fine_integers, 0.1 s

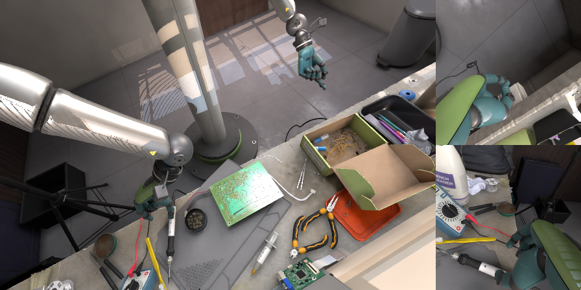R 391 -447 631, 32 -28 -91, -65 -76 1, 27, tips 15 18 124, 15 76 125, 7 44 74, -10 40 66, -21 39 59. L 438 290 597, 94 -33 -8, 8 -3 100, 0, tips 33 -78 94, 29 -110 122, 5 -40 64, -10 -38 59, -22 -38 54. Camera 651 -344 1150, -48 25 -84, 68 71 -18
39140,-44746,63055,27457,-10097,6021,2668,1519,1798,12418,1497,7569,12529,654,4363,7433,-991,4045,6584,-2115,3918,5916,43821,28951,59715,14168,10065,9304,0,3318,-7766,9405,2908,-10953,12170,527,-4048,6438,-986,-3767,5875,-2212,-3784,5442

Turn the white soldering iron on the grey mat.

39145,-44744,63056,27467,-10075,6038,2586,1513,1907,12418,1495,7407,12527,654,4372,7436,-995,4053,6582,-2084,3910,5919,43819,28959,59720,14169,10062,9304,0,3314,-7782,9388,2870,-10918,12195,530,-4049,6428,-989,-3786,5880,-2179,-3708,5467
